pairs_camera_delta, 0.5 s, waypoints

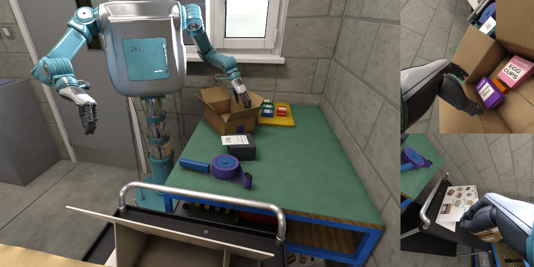R -346 -11 683, 6 98 16, 82 4 -57, 0, tips 15 41 124, 22 51 125, 5 50 125. L 224 -155 1169, 27 79 55, -36 -45 82, 85, tips 15 3 124, 21 -96 126, 4 -96 125. Base. Camera 1409, -3 -87 -49

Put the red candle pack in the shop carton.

R: position x=+0 y=+0 z=+0 rotation rx=+0.0 ry=+0.0 rz=-0.1 thumb thumb_x=+1 thumb_y=+3 thumb_z=-1 index index_x=-1 index_y=-2 index_z=-1 middle middle_x=-1 middle_y=+0 middle_z=-1 | L: position x=-5 y=+12 z=-22 rotation rx=+0.2 ry=+4.6 rz=+2.5 grip=+1 thumb thumb_x=+0 thumb_y=+0 thumb_z=+0 index index_x=+0 index_y=+0 index_z=+0 middle middle_x=+0 middle_y=+0 middle_z=+0 | base forward=+18 left=-8 turn_left=+5.0
